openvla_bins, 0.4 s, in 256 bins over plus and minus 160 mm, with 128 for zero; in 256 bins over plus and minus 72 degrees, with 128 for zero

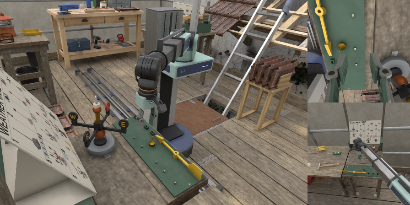R -28 82 825, -5 86 50, -82 25 -51, 38. Base. Camera 1424, 5 -86 -51

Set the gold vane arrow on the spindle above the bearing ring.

192 167 150 128 128 128 101 128 128 128
